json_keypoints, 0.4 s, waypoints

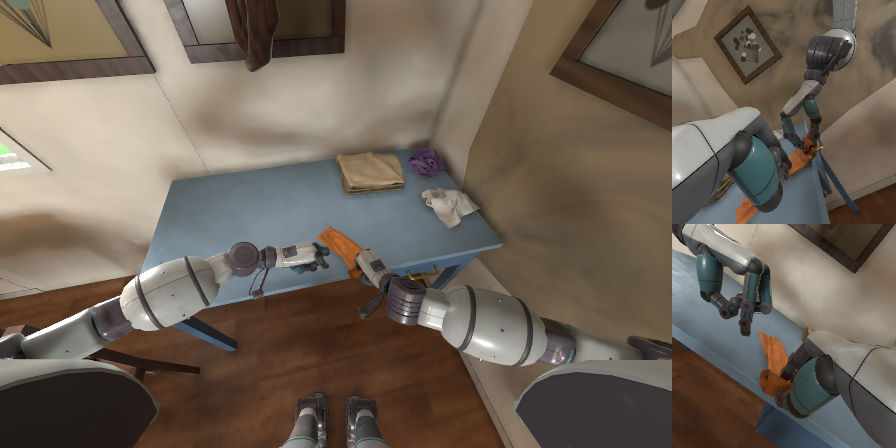R 442 -90 840, 27 8 -96, 91 29 28, 5, tips 21 46 152, 29 71 154, 5 71 154. L 452 40 874, 17 -56 -81, -24 77 -59, 0, tips 30 -54 100, 26 -59 153, 8 -55 93. Base. Head 0 52. Camera 101 0 1542, 62 0 -79, 0 -100 0
{"right": {"points": [409.6, -100.0, 955.4, 430.4, -94.1, 836.7, 453.4, -86.7, 843.8], "thumb": [21.2, 45.5, 152.5], "index": [29.3, 70.9, 154.3], "middle": [5.4, 71.5, 153.7]}, "left": {"points": [431.9, 106.8, 971.3, 449.9, 47.3, 868.2, 454.6, 31.8, 879.9], "thumb": [29.8, -53.8, 100.0], "index": [26.3, -59.3, 153.5], "middle": [8.4, -54.6, 93.1]}, "base": [0.0, 0.0, 0.000], "head": [0.001, 0.909]}

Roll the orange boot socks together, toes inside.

{"right": {"points": [449.7, -88.5, 968.2, 440.6, -92.0, 848.2, 459.2, -84.8, 848.3], "thumb": [22.5, 54.2, 149.8], "index": [29.2, 64.3, 152.0], "middle": [5.6, 68.6, 152.5]}, "left": {"points": [431.8, 106.5, 971.6, 449.5, 46.5, 868.7, 454.3, 31.1, 880.5], "thumb": [30.2, -54.9, 99.9], "index": [26.3, -59.7, 153.2], "middle": [8.4, -54.3, 93.3]}, "base": [0.1, 0.0, 0.000], "head": [0.003, 0.909]}
